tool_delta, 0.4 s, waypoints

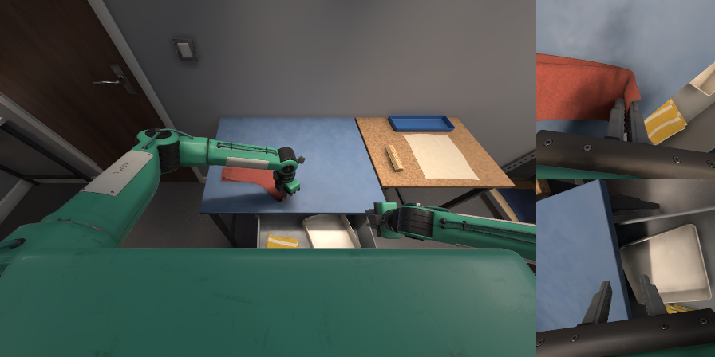R 378 643 235, -1 92 39, 1 39 -92, 39. L 76 683 353, 8 99 -12, 58 -14 -80, 5. Base. Head 0 57. Camera 907, 0 84 54, 100 0 0

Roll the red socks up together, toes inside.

R500500500500500500500 L500457483451500500495 B500500500
